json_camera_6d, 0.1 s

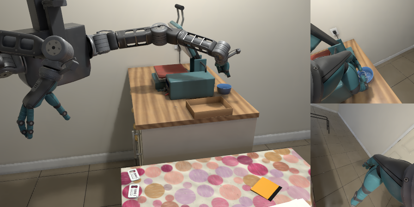R -316 64 751, 16 89 42, -72 40 -57, 96, tips 15 -12 123, 21 106 124, 4 106 125, -13 107 122. L 405 -154 1434, 36 82 44, 5 45 -89, 9, tips 18 -30 106, 18 -63 109, 6 -45 63, -10 -43 56. Base. Camera 612, -4 -90 -43
{"right": {"position": [-0.316, 0.064, 0.751], "rotation": [0.672, 0.212, -0.710, -0.723, 0.395, -0.566], "gripper": 0.096, "thumb": [0.015, -0.012, 0.123], "index": [0.021, 0.106, 0.124], "middle": [0.004, 0.106, 0.125], "ring": [-0.013, 0.107, 0.122]}, "left": {"position": [0.405, -0.154, 1.434], "rotation": [0.930, -0.346, -0.122, 0.052, 0.453, -0.890], "gripper": 0.009, "thumb": [0.018, -0.030, 0.106], "index": [0.018, -0.063, 0.109], "middle": [0.006, -0.045, 0.063], "ring": [-0.010, -0.043, 0.056]}, "base": [0.000, 0.000, 0.000]}

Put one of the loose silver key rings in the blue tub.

{"right": {"position": [-0.316, 0.064, 0.752], "rotation": [0.672, 0.213, -0.710, -0.723, 0.395, -0.566], "gripper": 0.096, "thumb": [0.015, -0.012, 0.123], "index": [0.021, 0.106, 0.124], "middle": [0.004, 0.106, 0.125], "ring": [-0.013, 0.107, 0.122]}, "left": {"position": [0.419, -0.130, 1.477], "rotation": [0.925, -0.366, -0.097, 0.087, 0.455, -0.886], "gripper": 0.000, "thumb": [0.018, -0.032, 0.104], "index": [0.018, -0.058, 0.106], "middle": [0.006, -0.045, 0.063], "ring": [-0.010, -0.043, 0.057]}, "base": [0.000, 0.000, 0.000]}
